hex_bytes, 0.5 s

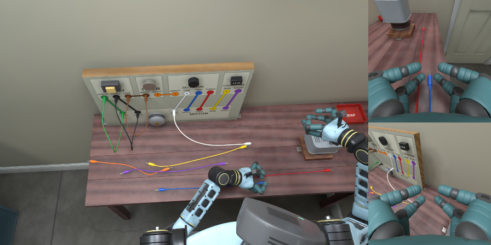R 433 858 469, -50 42 76, 84 0 55, 25, tips 19 -21 109, 19 21 110, -19 17 131, -19 -17 131. L 333 1144 324, 90 42 6, 7 0 -100, 25, tips 19 20 109, 19 -21 109, -19 -17 131, -19 16 131. Base. Camera 1996, 0 89 46, 100 0 0

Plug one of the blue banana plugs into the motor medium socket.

800800800800800800C658008008008008008008008008008008008007058148617E67FE809C62800800800800800800800800800800800800800800800
